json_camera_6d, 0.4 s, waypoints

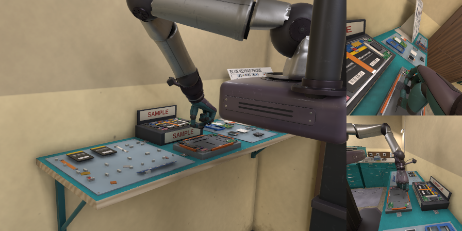R 98 49 1175, -9 96 25, 70 -12 70, 6, tips 18 31 107, 19 60 108, 7 45 64, -10 42 58, -22 41 52. Base. Camera 355, 3 -98 -21
{"arm": {"position": [0.098, 0.049, 1.175], "rotation": [-0.704, -0.240, 0.669, 0.705, -0.117, 0.700], "gripper": 0.006, "thumb": [0.018, 0.031, 0.107], "index": [0.019, 0.060, 0.108], "middle": [0.007, 0.045, 0.064], "ring": [-0.010, 0.042, 0.058], "little": [-0.022, 0.041, 0.052]}, "base": [0.000, 0.000, 0.000]}

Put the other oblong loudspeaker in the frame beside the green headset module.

{"arm": {"position": [0.187, 0.073, 1.206], "rotation": [-0.695, -0.176, 0.697, 0.718, -0.128, 0.684], "gripper": 0.000, "thumb": [0.018, 0.034, 0.105], "index": [0.019, 0.056, 0.106], "middle": [0.007, 0.044, 0.064], "ring": [-0.010, 0.042, 0.057], "little": [-0.021, 0.041, 0.053]}, "base": [0.000, 0.000, 0.000]}
